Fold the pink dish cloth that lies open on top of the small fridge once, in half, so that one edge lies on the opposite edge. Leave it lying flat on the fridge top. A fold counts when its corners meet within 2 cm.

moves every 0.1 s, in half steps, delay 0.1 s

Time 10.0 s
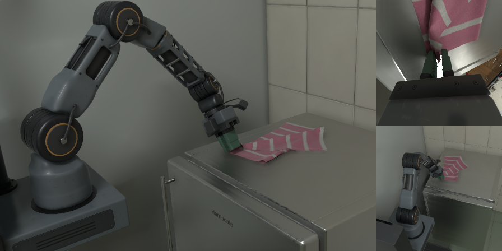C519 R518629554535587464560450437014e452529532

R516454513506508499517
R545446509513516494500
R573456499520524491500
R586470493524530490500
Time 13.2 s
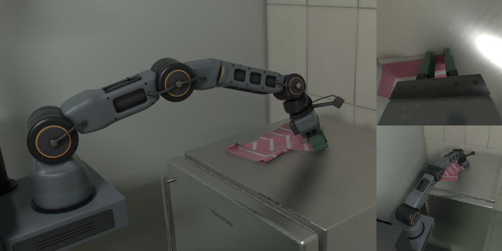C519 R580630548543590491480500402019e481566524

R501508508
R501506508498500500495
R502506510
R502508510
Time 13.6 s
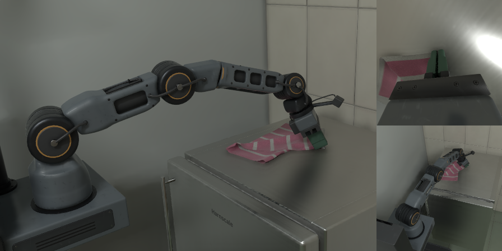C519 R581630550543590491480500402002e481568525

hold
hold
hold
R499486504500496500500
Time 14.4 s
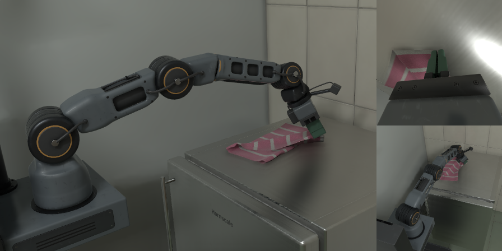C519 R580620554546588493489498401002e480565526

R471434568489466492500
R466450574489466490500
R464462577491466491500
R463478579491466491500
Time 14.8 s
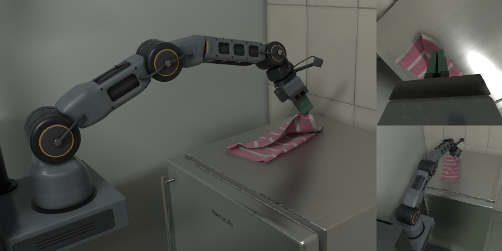C519 R574608569553585498512491401002e474554531

R465490584491466491500
R466508586489466490500
R470522586491466493500
R477544585491466493500
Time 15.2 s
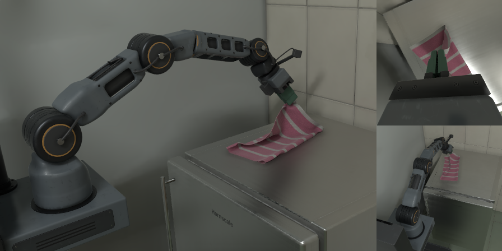C519 R567607586558582506535482408002e469551536

R485558581491470493500
R492562564493476493500
R497554544497484495500
R501534522498490498500
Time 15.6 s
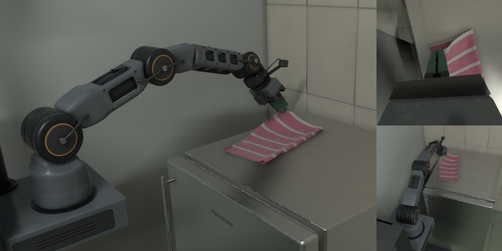C519 R564618601559579513551475418002e468560544

R503518509
R502504502
hold
hold
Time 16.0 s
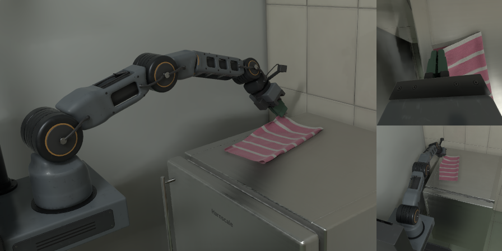C519 R564621603559579514553475419002e469565545

hold
R505512505
R511524510
R511530510
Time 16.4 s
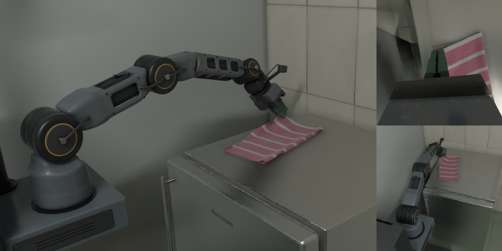C519 R565623604559579514553475419002e469566545

R507522505500500498512
R502512502
hold
hold
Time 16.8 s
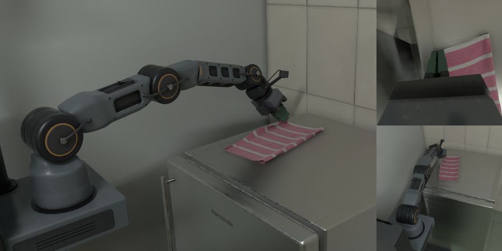C519 R566627605560579514553474419003e470573547

hold
hold
hold
hold
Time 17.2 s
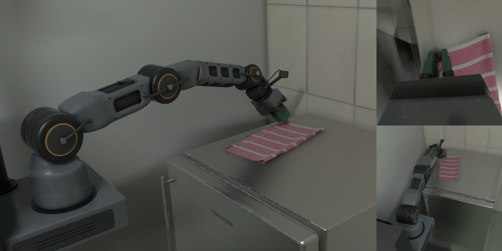C519 R566627605560579514553474419014e470573547

R491496507500500500512
R480490513500500500528
R467478515
R457466514499498504540
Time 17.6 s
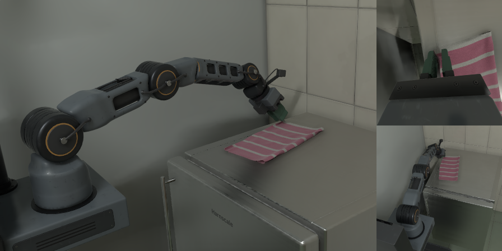C519 R563625607560579514553474419018e469571547

R448448508498496514500
R443436501496494524534
R444436493497492532500
R445444489497492534528
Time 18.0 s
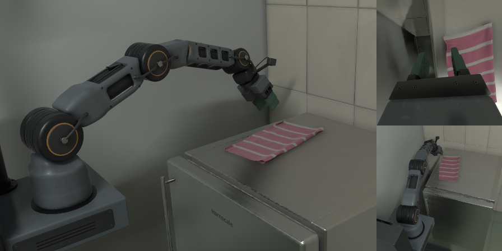C519 R553614608550585515558479421054e465558547

R446450486496490536500
R444454483495490534522
R444460483495492530500
R444468483496494526508
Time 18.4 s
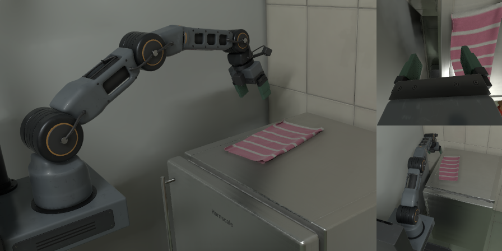C519 R541604605528595515566492426089e463550544

R452478486499496520500
R463486488500496514500
R479494493499498508500
hold
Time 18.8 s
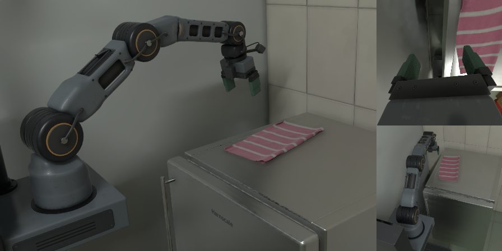C519 R532600603516598515569500428094e460543541

hold
hold
hold
hold
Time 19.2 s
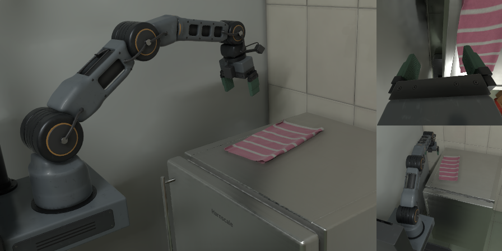C519 R532600602515598514569500428094e460543541

hold
hold
hold
hold
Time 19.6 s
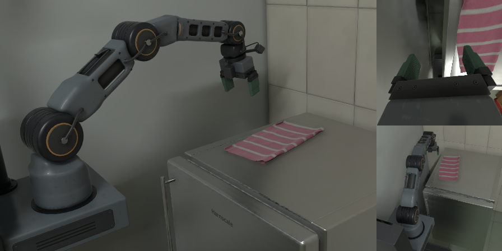C519 R532600602515598514569500428094e460543541

hold
hold
hold
hold
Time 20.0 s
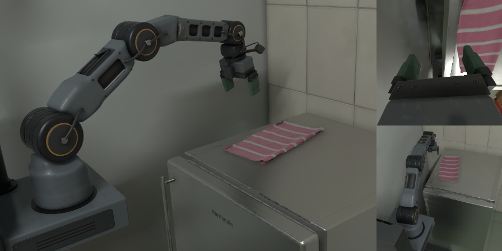C519 R532600602515598514569500428094e460543541

hold
hold
hold
hold
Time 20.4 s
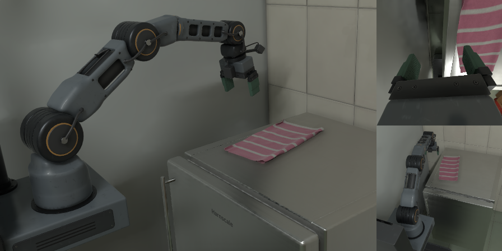C519 R532600602515598514569500428094e460543541

done
